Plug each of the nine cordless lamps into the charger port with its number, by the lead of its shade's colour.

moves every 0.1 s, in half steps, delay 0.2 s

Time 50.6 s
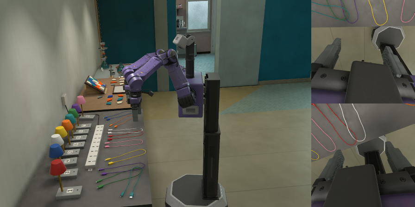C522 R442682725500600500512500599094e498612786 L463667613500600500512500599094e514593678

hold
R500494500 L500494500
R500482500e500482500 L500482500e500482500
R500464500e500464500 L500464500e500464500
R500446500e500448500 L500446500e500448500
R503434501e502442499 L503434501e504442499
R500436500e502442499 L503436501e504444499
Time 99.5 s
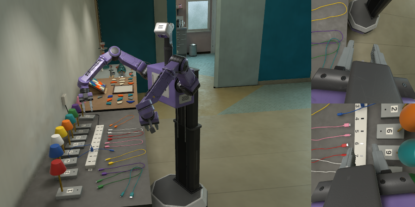C522 R369684693520582446404504472040e414600773 L485670584514579559599487495040e523589611

R455466626499486496500
R452464625496486495500
R450460623496486495500
R447458622494488496500
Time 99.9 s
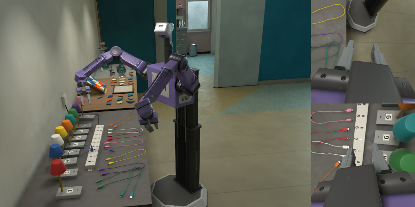C522 R363679710525581446406505465040e414602782 L485670585515580558599487493040e523588612

R450456617495490498500
R454458607493492498500
R464466585495494498500
R475476562496496499500
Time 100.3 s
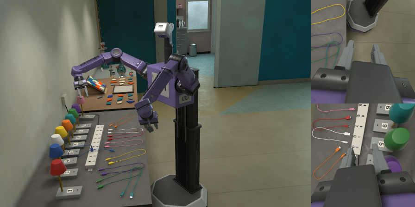C522 R355672730530578445409506459040e415607788 L485670585515580559599487493040e523588612

R486486534
hold
hold
hold
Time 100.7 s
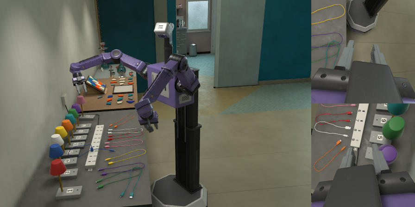C522 R351668740531577444410505457040e414610790 L485670585515580558599487493040e523588612

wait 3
B501500497
B505500485
B511500468
R497502503 L494500500 B517499451
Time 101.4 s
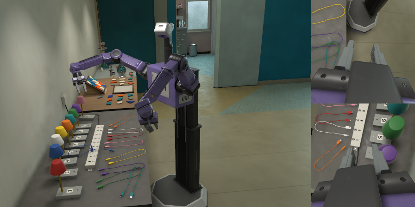C522 R351668741531577444410505457040e414610791 L485670585515580558599487493040e521588612

B521499439
R494504506 L491500503 B524499431
B525498427
B525498427
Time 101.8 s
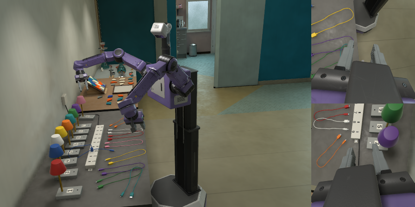C522 R350668758524577441405505468040e418610800 L464670587522580556597487481040e504588610

B523498433
R503500501 B519499444
B515499456
R503498497 B510499472
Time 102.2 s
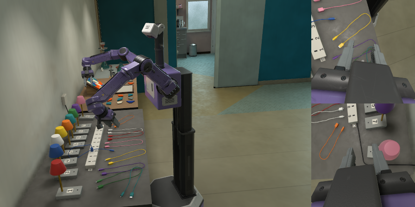C522 R352668789511577437401505488040e428610815 L428670598533580551591487461040e473588611

L505500496 B504500488
R502496493 L507500495
hold
hold
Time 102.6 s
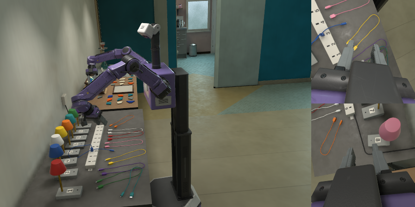C522 R355668802506577436400505497040e433610821 L414670605538580547587486453040e460588614

hold
hold
L498500501
hold
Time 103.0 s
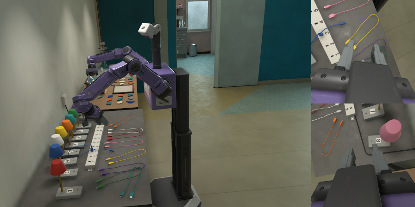C522 R355668801506577436400505497040e433610821 L415670605537580548588487454040e460588614

R502498499
hold
hold
L499500503500502500500
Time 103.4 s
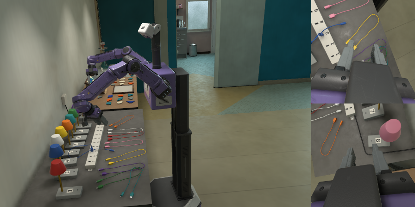C522 R355668801506577436400505497040e433610821 L415670605537580547588487453040e460588614

L503504516500508500500
L509510533499516503500
L515520554497528503500
L517526573496538506500
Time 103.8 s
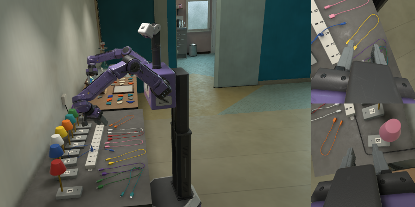C522 R355668801506577436400505497040e433610821 L415670605538580547587487452040e460588614

L514534582498544507500
L510538583499546509500
L504544579501546510500e483492542
L501548571502546512500
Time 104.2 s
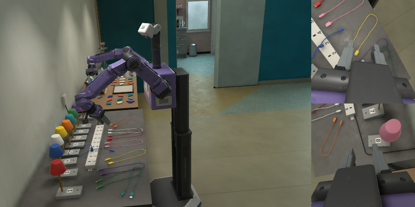C522 R355668801506577436400505497040e433610821 L417674616544581538577488437040e460585620

L497554565502546512500
L493560560502546512500
L489564555503546514500
L487570547503546514500
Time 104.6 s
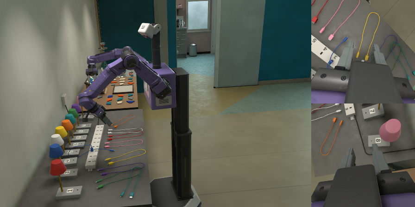C522 R355668801506577436400505497040e433610821 L418682628547584526558493419040e456584626

L485578541503546514500
L483588538502544512500
L484600533502544512500e450548528
L483612529502542512500e444560528
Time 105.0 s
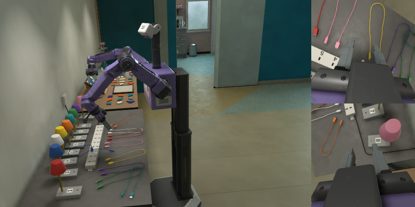C522 R355668801506577436400505497040e433610821 L416693636547587515535497406040e451588630

L484620522501536510500e445568525
L489618517501526508500e447572518
L493596509500516506500e460562512
L497568503e473546507
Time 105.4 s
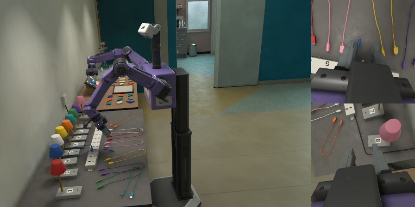C522 R355668801506577436400505497040e433610821 L413714642544590504509500400040e440600635

L498538501
hold
L500504500500500500500
hold
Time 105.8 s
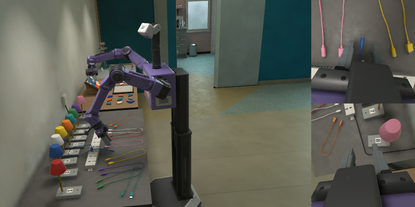C522 R355668801506577436400505497040e433610821 L412725643542591502504500400040e436606636

hold
hold
L506520500500498500486
L511538501
L513552500500496500500
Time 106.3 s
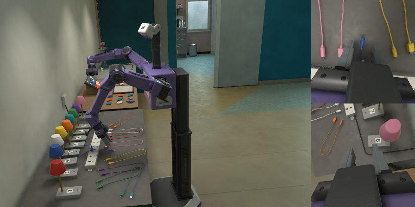C522 R355668801506577436400505497040e433610821 L412725643543591502504500400040e436607636

L511552501
L506542500
L504532501
L500518500
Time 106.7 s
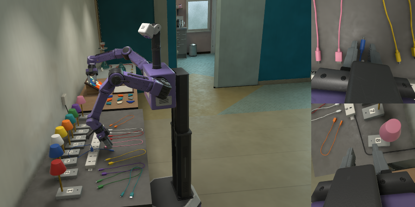C522 R355668801506577436400505497040e433610821 L414732643543590502506500400026e434611635

hold
hold
hold
L500500500501500502474
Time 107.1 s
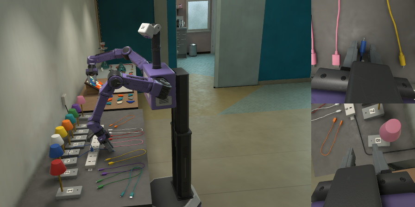C522 R355668801506577436400505497040e433610821 L414736643542590503506500400026e433614635

hold
hold
hold
L502492499
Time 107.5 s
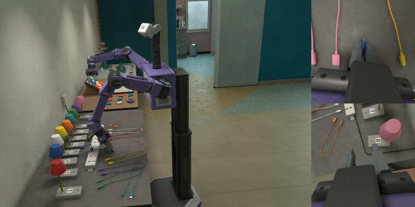C522 R355668801506577436400505497040e433610821 L414736643542591503506500400011e433614635

L502476499
L500452500499502498500
L499426498501504497500
L499416498501506497500e526440502
L499416496503508497500e528442501
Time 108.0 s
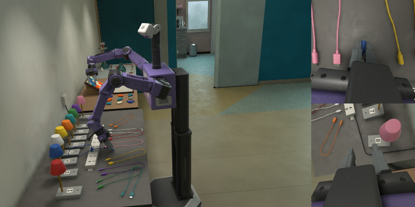C522 R355668801506577436400505497040e433610821 L414732643542591502506500400011e435609635

L499436498503508497500
L499462498
hold
hold
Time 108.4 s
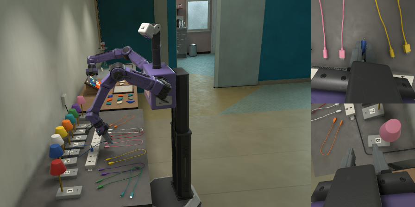C522 R355668801506577436400505497040e433610821 L414720642543590502502501400011e439602635

hold
hold
hold
hold
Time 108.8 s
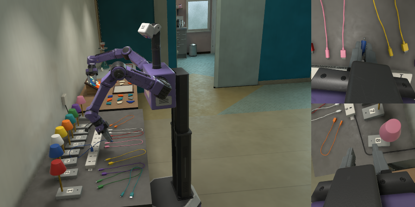C522 R355668801506577436400505497040e433610821 L414718642544590502501502400011e439601635

hold
R497488499 L499472496502506499500
R497476499 L496444495504512499500
R496466499 L494406489506520498500e539454472
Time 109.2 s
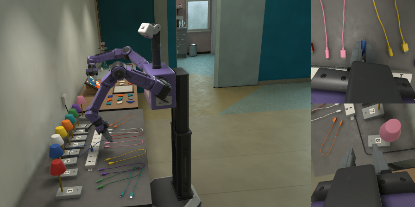C522 R355668801506577436400505497040e433610821 L414718642544590502501502400011e439601635

R497464499 L493384486506526498500e548448468
R496464499 L488370479506532500500e557446457
R495464498500498500500 L484368472503536503500e561448458
L478374461499536511500e568454451
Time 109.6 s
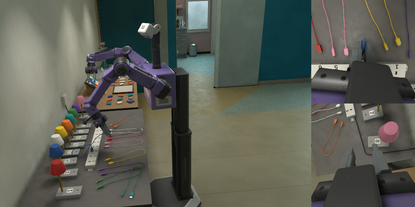C522 R354663801506577436400505497040e433609820 L412703641544590500490505401011e444594631

R499488498 L475382452494534519500e573458449
R500496500 L472400444489530529500e575468442
L471418440486526534500e574480432
L467440435484520539500e569498423
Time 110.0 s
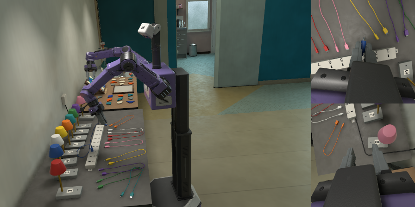C522 R353659801506577436400505496040e432608819 L409683634536593491470503405011e455586624

L464456432485514541500e565512420
L460472427488510544500e563516425
L459484423490508546500e561518432
L457494420493506547500e559534427
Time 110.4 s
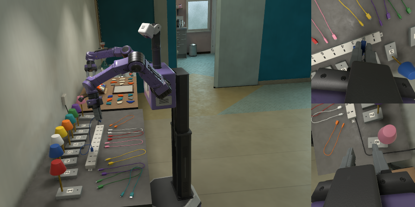C522 R353659801506577436400505496040e432608819 L403673624514597480460487409011e467584612

L456504416493504547500e556548423
L451516413496502548500
L445526409498502549500
L441538408502500548500
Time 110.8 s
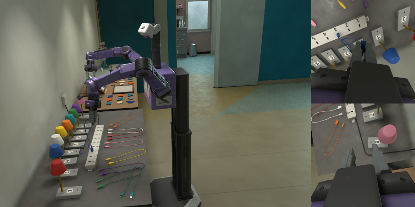C522 R353659801506577436400505496040e432608819 L396672610487596476463473411011e477589600

L438548412504500547500
L437558416508496546500
L440566424511492545500
L443568433517488543500e508572463
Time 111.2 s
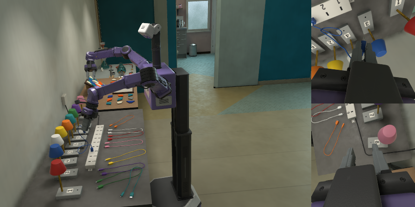C522 R353659801506577436400505496040e432608819 L385679594460589478473465410011e484602588

L451570445521484541500
L457570456524482538500
L465570466527480535500
L468572475528480533500
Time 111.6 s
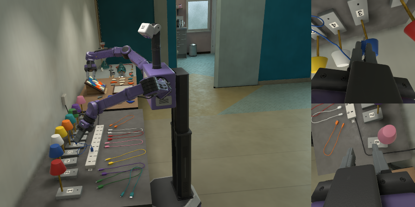C522 R353659801506577436400505496040e432608819 L377689585443580482486469406011e485611583

L472576480529478530500
L475590483531478527500
L478604486532480525500
L485612488528484520500
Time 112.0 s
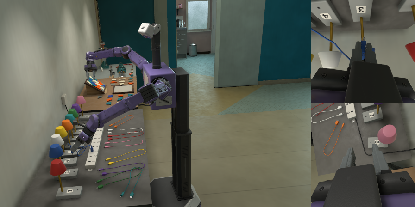C522 R353659801506577436400505496040e432608819 L372700581431571486502483402011e483619581

L491610493522488516500
L496590495
L499566498
L500536500
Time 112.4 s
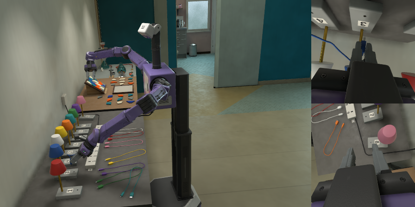C522 R353659801506577436400505496040e432608819 L369719579424565490512499401011e479636580

hold
hold
hold
hold
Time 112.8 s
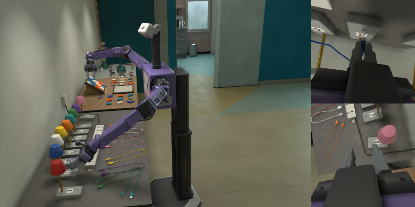C522 R353659801506577436400505496040e432608819 L369724579424564490512500401011e479639580

L506510506
L512516511
L512520511
L507516508
L501514504e506520500
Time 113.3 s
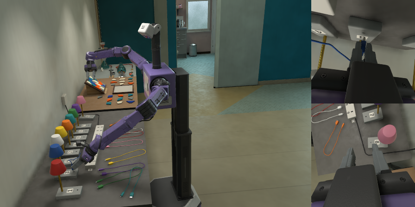C522 R353659801506577436400505496040e432608819 L370726580424565490512500401011e479640580

L501518502
L500520500
L502524499
L502530499
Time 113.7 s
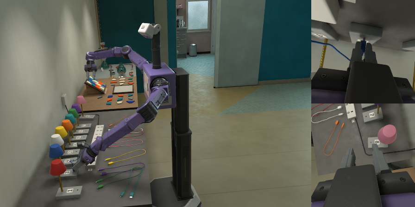C522 R353659801506577436400505496040e432608819 L370728580424564490512500401011e480643580

L502532499e495522504
L502532499
L502530499502500495500
hold
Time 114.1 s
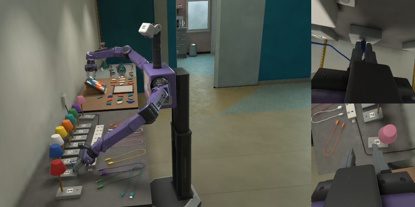C522 R354659801506577436400505496040e432608819 L370729580422562490513499401011e481647580

hold
hold
L502514499
L502506499501500496530
hold
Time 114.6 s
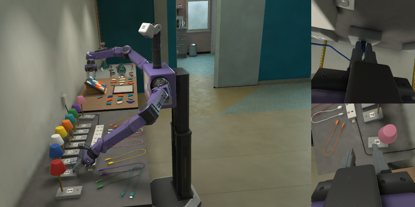C522 R354659801506577436400505496040e432608819 L370730580423562490513500401011e481648580

L498498501
hold
L505494502
L518482502
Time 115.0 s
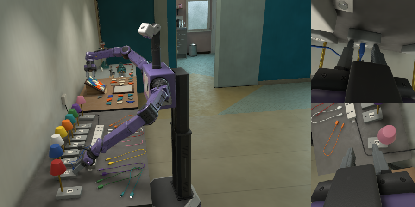C522 R353659801506577436400505496040e432608819 L370731580424564490513500401041e481647580

L535466505
L560440509501500497500
L578418517
L581400531501498496500
